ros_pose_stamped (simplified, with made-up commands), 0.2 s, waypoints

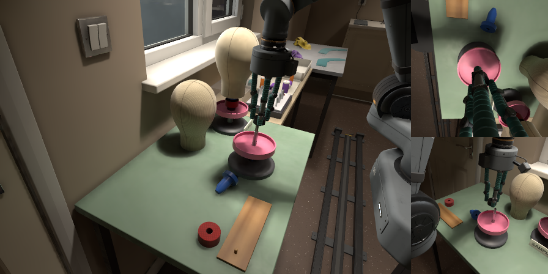R 463 -115 196, 0 2 -100, 71 70 2, 34. Camera 335 567 546, 34 -77 -54, -90 -43 4
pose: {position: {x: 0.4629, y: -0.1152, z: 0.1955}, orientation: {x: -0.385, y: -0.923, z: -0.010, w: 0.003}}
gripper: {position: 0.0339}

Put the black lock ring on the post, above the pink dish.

pose: {position: {x: 0.4698, y: -0.1297, z: 0.1935}, orientation: {x: -0.383, y: -0.924, z: -0.004, w: -0.001}}
gripper: {position: 0.0293}
